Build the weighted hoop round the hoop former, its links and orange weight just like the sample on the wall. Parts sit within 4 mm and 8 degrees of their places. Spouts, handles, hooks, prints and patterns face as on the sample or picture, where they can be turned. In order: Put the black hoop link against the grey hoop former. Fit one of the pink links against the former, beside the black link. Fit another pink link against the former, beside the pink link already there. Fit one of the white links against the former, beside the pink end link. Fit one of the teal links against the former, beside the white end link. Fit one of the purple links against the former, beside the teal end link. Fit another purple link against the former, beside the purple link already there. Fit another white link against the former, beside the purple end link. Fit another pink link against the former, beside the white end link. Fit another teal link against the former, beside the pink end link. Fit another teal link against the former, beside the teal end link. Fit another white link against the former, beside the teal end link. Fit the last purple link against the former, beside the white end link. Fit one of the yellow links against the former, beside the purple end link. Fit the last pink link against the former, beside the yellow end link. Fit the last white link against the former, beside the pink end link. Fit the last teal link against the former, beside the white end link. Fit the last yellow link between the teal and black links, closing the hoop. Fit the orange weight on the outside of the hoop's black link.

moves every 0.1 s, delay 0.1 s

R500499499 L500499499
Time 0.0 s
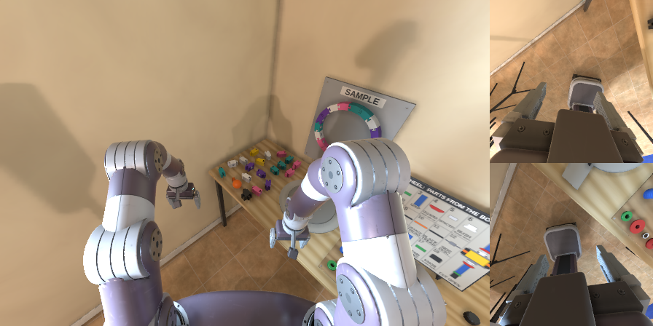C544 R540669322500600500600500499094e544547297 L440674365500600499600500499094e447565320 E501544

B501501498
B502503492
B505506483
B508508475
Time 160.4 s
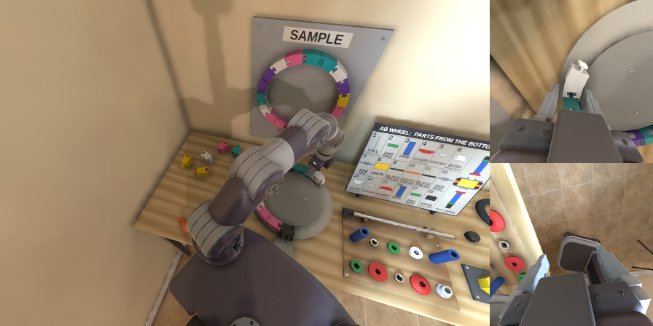C554 R617666219500600500474500403094e596542221 L580679368500600500426500433046e539580332 E540554

L492482491
L484496483
L485507485
L492511493
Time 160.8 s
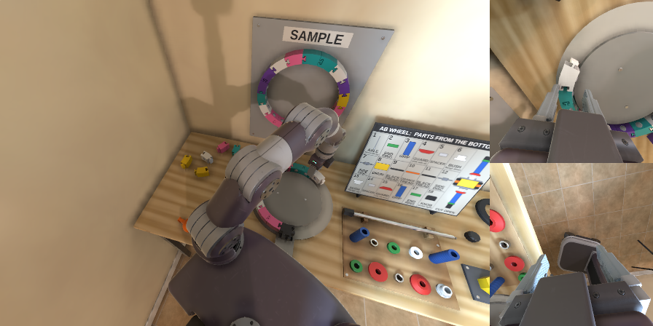C554 R617666219500600500474500403094e596542221 L577674365500600501426501433046e537573330 E540554

L498514499
L500515501
L499516500
L499514500
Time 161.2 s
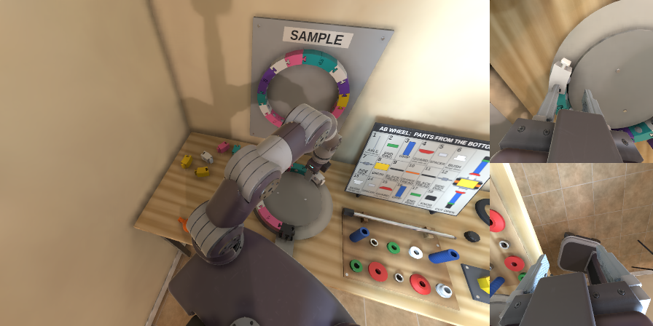C554 R617666220500600500474500403094e596542222 L576679364501600501426501433046e538576331 E540554

L499512500
L499510500
L498509500
L498510500
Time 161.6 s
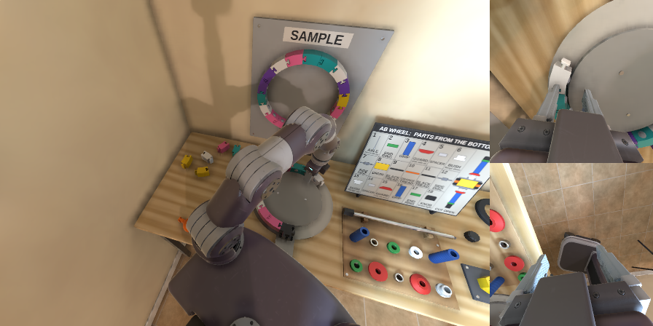C554 R617666220500600501474501403094e596542222 L577681364501600502426502433046e538577331 E540554

L498503500
L498495499
L492490498
L484486497499501501500
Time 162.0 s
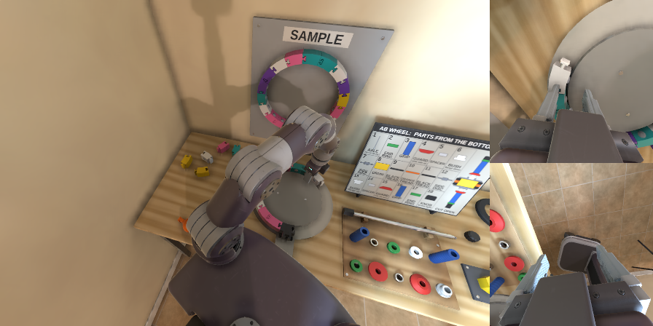C554 R617666219500600500474500403094e595542221 L575680363500600501426501433046e537574330 E540554

L471486493500502500500
L460486490500503500500
L447489488500503501500
L438493486500504501500
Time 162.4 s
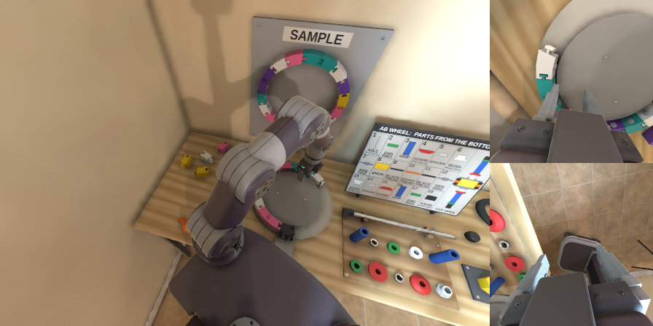C554 R617666219500600500474500403094e596542221 L562675360501600501423501436046e528564328 E540554

L434496485500504501500
L433497485499504501500
L432498485499505501500
L432499484500505501500
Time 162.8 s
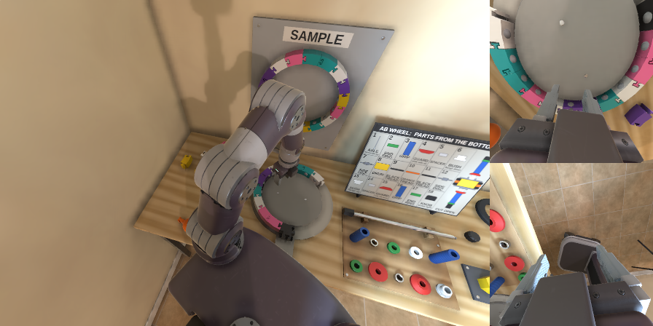C554 R617666219500600500474500403094e596542221 L535673354501600500420501440046e513555326 E540554

L433499484500505501500
L433500484500504501500
L436501485500504501500
L440502486500504502500
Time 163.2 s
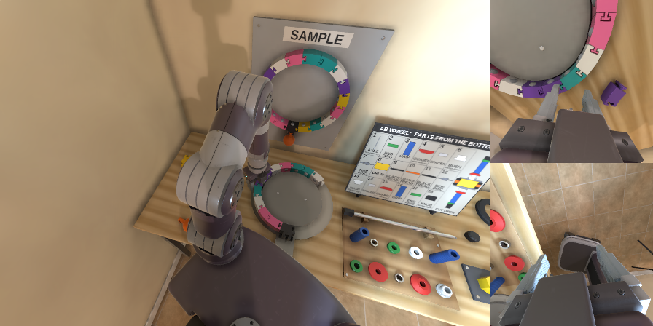C554 R617666219500600500474500403094e596542221 L507673347501600500416501446046e497551324 E540554

L449504488500503502500
L459506491500503501500
L472507494500502501500
L482507496
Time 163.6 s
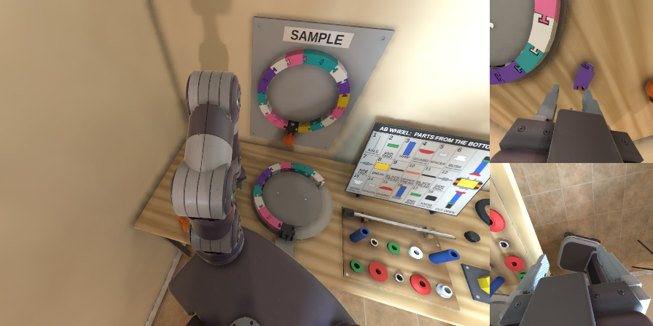C554 R617666219500600500474500403094e596542221 L488675343501600500414501450046e486551325 E540554

L491504498
hold
L499500500
hold
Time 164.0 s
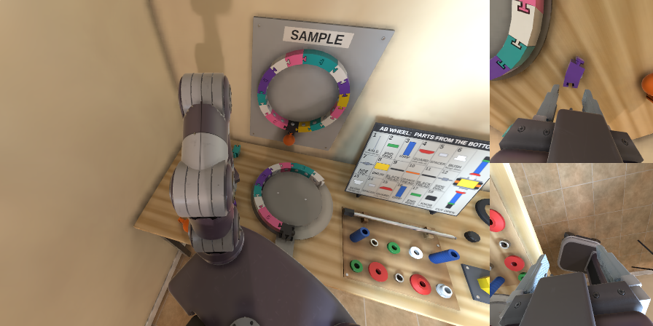C554 R617666219500600500474500403094e596542221 L485677342500600500413500450046e485552326 E540554

hold
hold
L501506499
L503512499
